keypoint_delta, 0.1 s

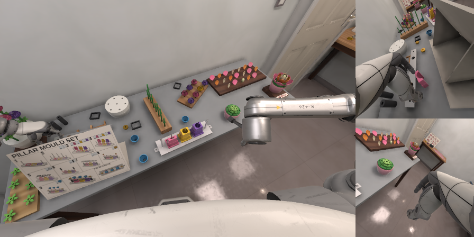R 315 583 292, 0 100 0, 81 0 59, 36, tips 13 15 134, 16 86 136, 7 47 80, -11 43 71. L -638 671 325, 3 99 -12, -77 -5 -63, 39, tips 12 -13 134, 16 -89 136, 7 -47 80, -11 -44 71. Base. Head -6 55. Camera 784, 0 82 57, 100 0 0

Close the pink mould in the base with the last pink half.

R500500500t500499500i500501500m500500500r500500500 L520502521503496481509500488t500501500i500499500m500500500r500500500 B500500500
